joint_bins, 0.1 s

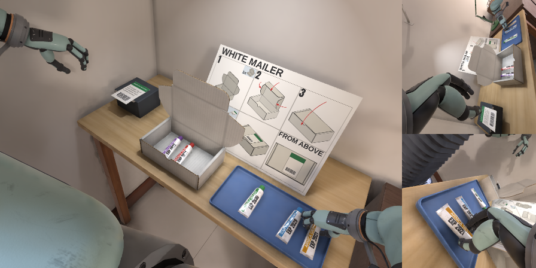R joints 11 54 -12 83 113 -76 -72, 423 -391 797, 24 -3 -97, 15 99 0, 19, tips 13 24 104, 17 56 105, 3 56 104. L joints 19 26 23 133 102 -124 12, 417 276 1056, 38 -1 -93, -60 76 -25, 26, tips 13 -20 104, 18 -59 105, 4 -58 105. Torso joints 290. Base. Camera 38 -202 1384, 67 24 -70, 40 -91 7

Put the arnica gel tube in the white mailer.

128 128 128 128 128 128 128 15 128 128 128 128 128 128 128 128 128 128 128 128 128 128 128 128 84 128 128 128 128 128 128 128 128 128 128 128 128 128
